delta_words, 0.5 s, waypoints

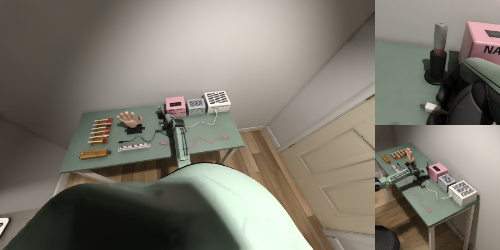R -191 833 560, -50 87 0, 0 0 100, 14, tips 23 33 129, 23 80 131, 8 52 89, -14 49 80. Base. Head 25 56. Camera 834, 0 83 56, 100 0 0

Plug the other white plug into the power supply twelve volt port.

R down 6 tipaway 0 open 1t499499500i500500500m500500500r500499499
